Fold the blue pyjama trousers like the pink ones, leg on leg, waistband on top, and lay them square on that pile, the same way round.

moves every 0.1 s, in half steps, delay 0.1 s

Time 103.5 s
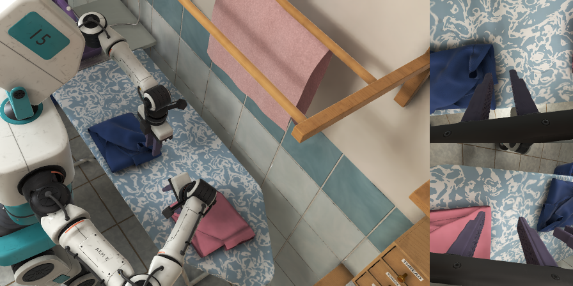C554 R509822420474588540453452574058e495761325 L492822466498600504559504419031e442747518

L495500513500504500500
L492500527500508500488
L488502537498510499500
L487504541498512499481
L486508542499514502500
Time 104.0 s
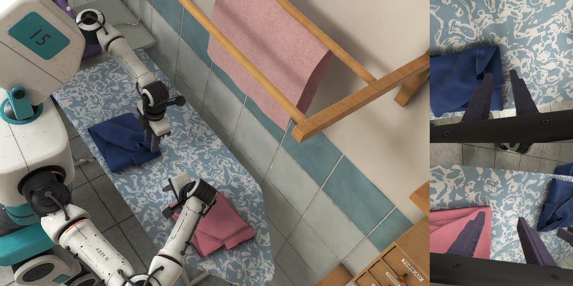C554 R509822420474588540453452574058e495761325 L490822472499600503554503416027e438747524

L484510546499516502492
L481514547500518500500
L478518547502520501494
L479524546502520501500
L481530538502518501500
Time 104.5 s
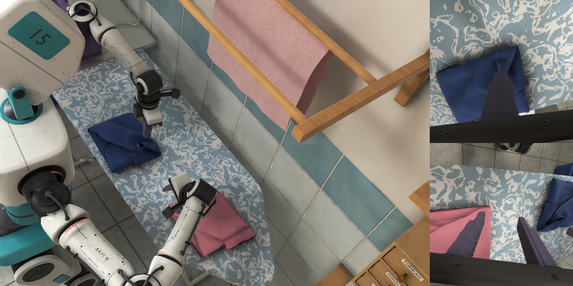C554 R509822420474588540453452574058e495761325 L484826485499600503539504408000e430750534

L486534524503512502500
L490534510505506503500
L495534502508502502500
L497532496508500502500
L498520487
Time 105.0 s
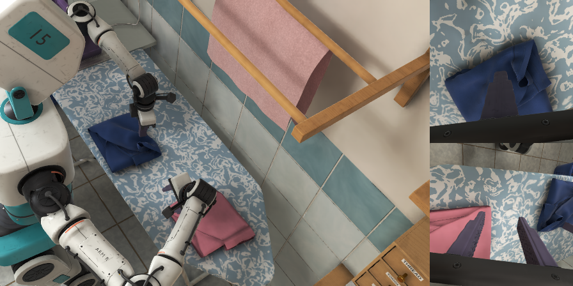C554 R509822420474588540453452574058e495761325 L481835489497600508531509405000e431754534

L500508475502500501500
L502502471
L503500470
L500500470
L500500470
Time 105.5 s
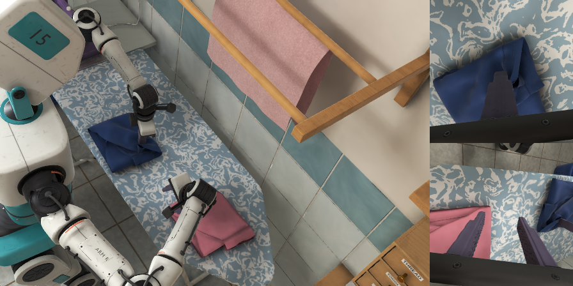C554 R509822420474588540453452574058e495761325 L482837482496599510531510406000e435754530

L500500470
L500500470
L503500470e514494478
L503502470
L502502471
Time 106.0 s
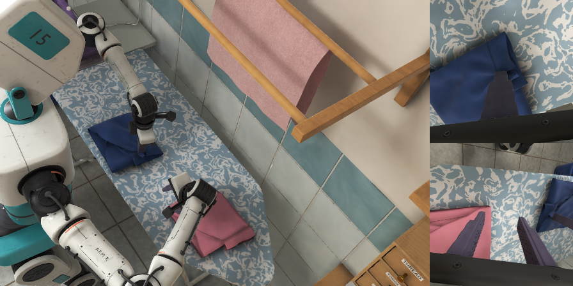C554 R509822420474588540453452574058e495761325 L482838474496599510531510406000e439754524

L500500470
L500500470
L502502471
L502502471
L502498471
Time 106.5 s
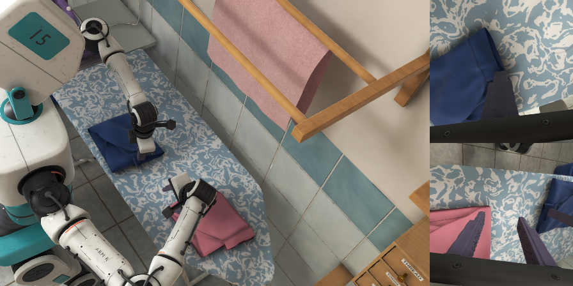C554 R509822420474588540453452574058e495761325 L483838466496599510531510406000e443754518

L502488476498500499500
L501474482497500498510
L497458496492494498500
L491446511487488495525
L480444532483488493500
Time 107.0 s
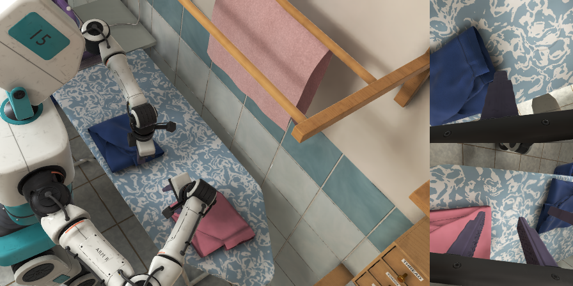C554 R509822420474588540453452574058e495761325 L483831462498600505534506406000e441751521

L472450546482488495500
L480470532
L494490510497498501500
hold
L500502500500500500500
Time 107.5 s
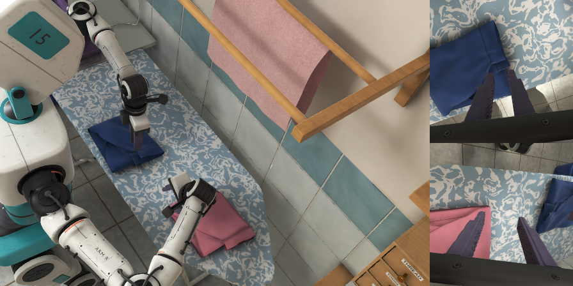C554 R509822420474588540453452574058e495761325 L478822469502600496541495409025e432749532

hold
hold
hold
R492500514 L491500511497496498503
R483500530502500501500 L482500524493494496508
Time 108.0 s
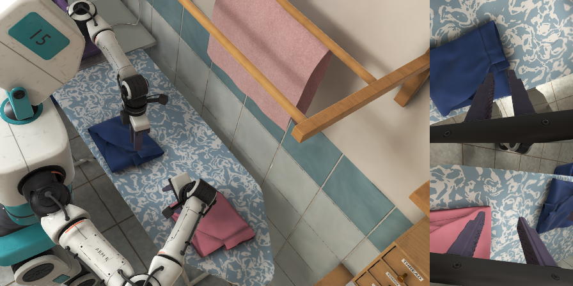C554 R509822421474588540453452574058e495761326 L478822469502600495541495409025e431749533

R479500541503500502500 L475500532491492495500
R477502545503500502500 L472500535490490494512
R473502549503500502500 L470500538488490493500
R471504552503500502497 L468502542485490494504
R469506556505500503500 L467504543483492493500
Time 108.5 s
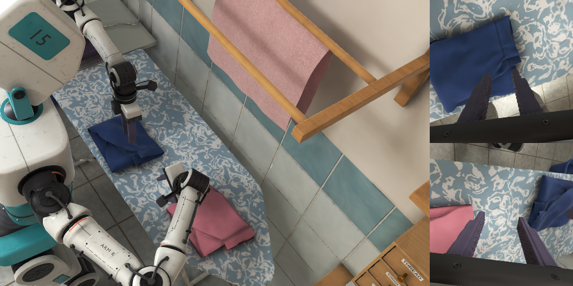C554 R502822433473586542454450573058e501762333 L470822479509599486548483414041e414752547

R468506558505500503500e523498536 L467504546484492491504
R468506558503500502500e526496540 L467504546484494491500
R468508558503500502500e526498544 L467506543483496490503
R466514557503500502500 L468510544483498490500
R467518555 L469514542484500491500
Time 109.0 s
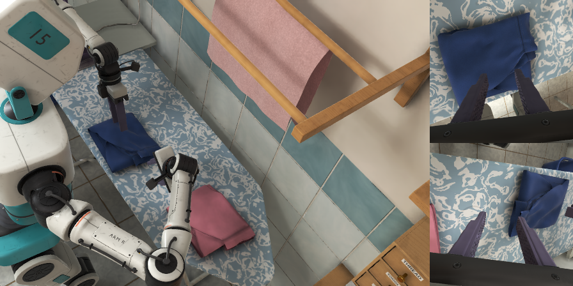C554 R493825449470584545455446571055e508762345 L461824491519594471551465421048e387759558

R469520551503500502500 L473522540484500491500
R471524548503500502497 L475526536484500491503
R473526544 L477528533486500492500
R475524541 L481530530489500491500
R478524536e512502536 L483528527488500493500
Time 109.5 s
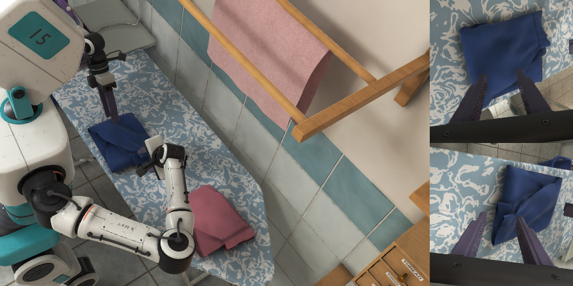C554 R484831462469583546455444570052e513765358 L454830501527586458547450427051e365765558

R483520530 L487522523490500494500
R493510517503500499500 L493512512
L498504503
R499500497
hold
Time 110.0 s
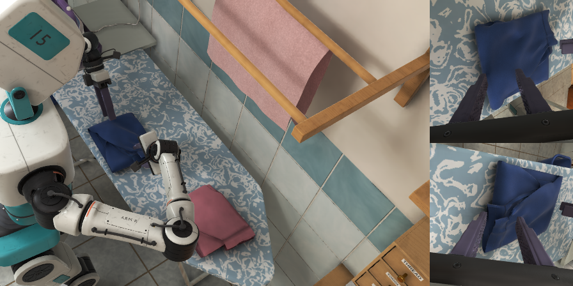C554 R482835467470583547455444569052e514766362 L452834505531583453545444430051e360767557

R499502502500500500508 L500502500
R502508505 L500514500e502496501
R501516510500502500513 L498524499
R501520510 L499526502498500499500
R502522505 L497526501
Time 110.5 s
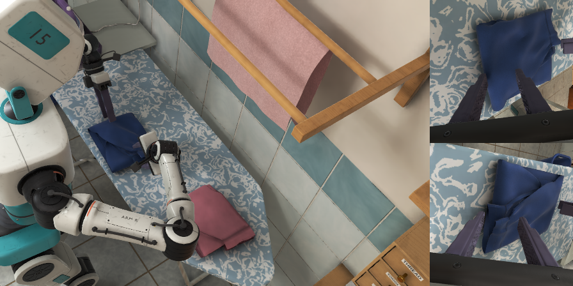C554 R481837469470583548455444570065e514767364 L452838505530583453545444430051e360767557

R501516503 L500518500500500500500
R499510502500500500493 L500510500
R498506503 L500504500
R497506505500500500485 L500502500500500500494
R497506505 L501502498
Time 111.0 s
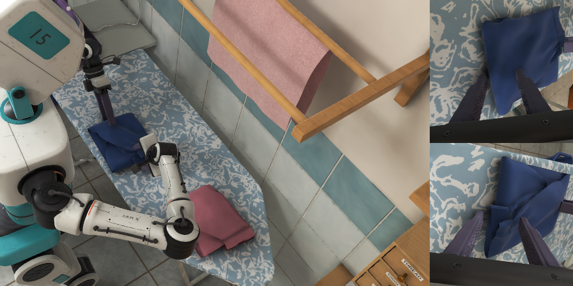C554 R481840470470583548456444570051e514768366 L451841505530582452545443431051e361768557

R497506505500500500492 L504504497500500500488
R497504505 L505504496
R496504507500500500490 L503504495500500500493
R496504507500500500490 L503504495
R496506507500500500494 L503504495500500500494
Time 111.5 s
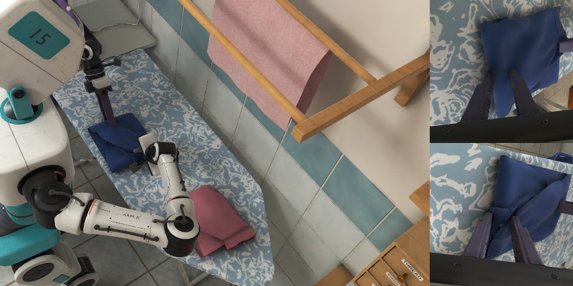C554 R480842471470583547456444570033e514769368 L452842504530583452545444431032e362769557

R496506507 L503504495
R497504505500500500494 L503502495500500500494
R497502505 L503504495
R495504504500500500493 L503504495500500500493
R494506506 L503504495
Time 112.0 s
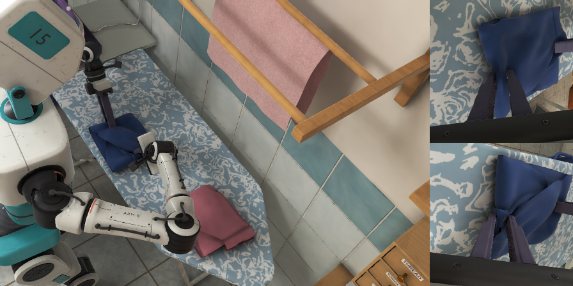C554 R480843473470583547456444570014e514770370 L453843503530583452545444431014e364769558

R497506505 L503504495
R498504503 L502504497
R499504502
hold
R500504500500500500493 L501502498500500500493
R500504500500500500493 L501502498500500500493
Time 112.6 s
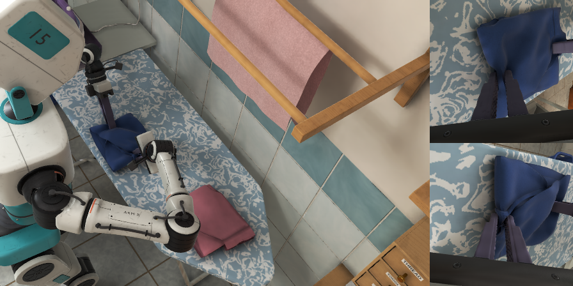C554 R479843474470583548456444570015e515770370 L453844502530583452545444430014e364769558

R500504500500500500493 L500502500500500500493
hold
hold
R500504500499500502495
R500504500499500502495
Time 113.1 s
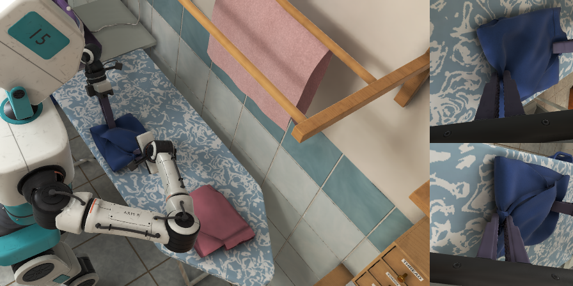C554 R479843474470582548455443569011e514770370 L453844502530583452545444430008e364769558

R500504500498500499495
hold
hold
hold
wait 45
R501498498501500503500 L499496502498500499500
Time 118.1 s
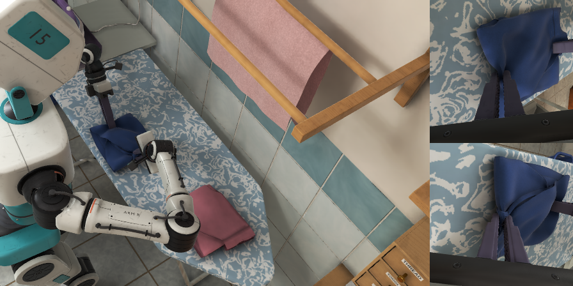C554 R479843474470583548455444569010e515770370 L453844502530583452545444430008e364769558

R500492496503500504500 L498490503495500497500
R501488494503500504500 L497484505493500496500
R503484495503500502500 L499482506494500494500
R505482496505500503500 L500480504494500494500
R505478496505500503500 L502476501491500495500
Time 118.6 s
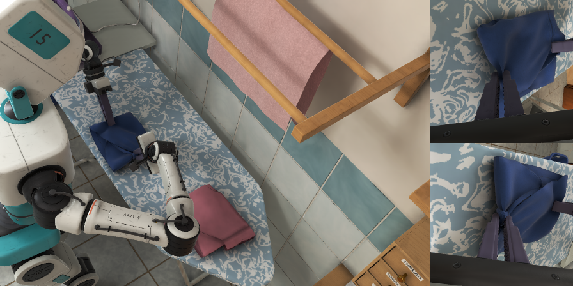C554 R479840473468580550457441568009e514770366 L453840503533579449542439433008e360769557

R505478496504500505500 L503476499491500495500
R506478497504502505500 L503476499493500496500
R506478497505500503500 L504476500493500496500
R506480497505500503500 L503478502493500496500
R505484496505500503500 L502482501493500496500
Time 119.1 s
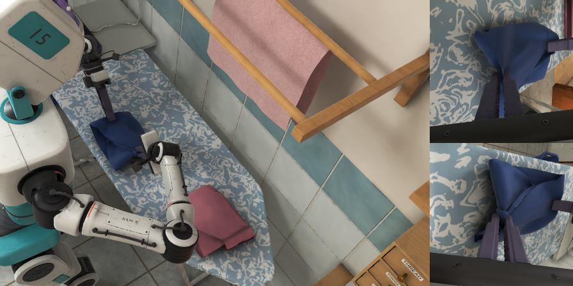C554 R481834472465577554459436565009e513769362 L454834503536574443540432438008e357768556

R504486497 L503486499495500497500
R504492497502500501500 L502492501
hold
hold
hold
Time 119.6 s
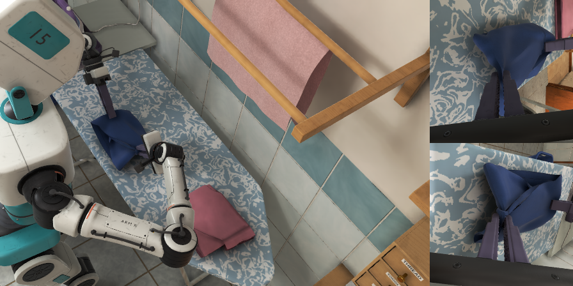C554 R482832471464575555460434564009e513769360 L454831503538571441539430440008e356768556

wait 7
R500498500 L500498500
R500488504497500498500 L503490495503500502500
R501480507494500494500 L509482489509500505500
R501474507492500493500 L513478484512500507500
R499470506493500496500 L517474482512500507500
R502468501495500497500e505470512 L519470478510500506500
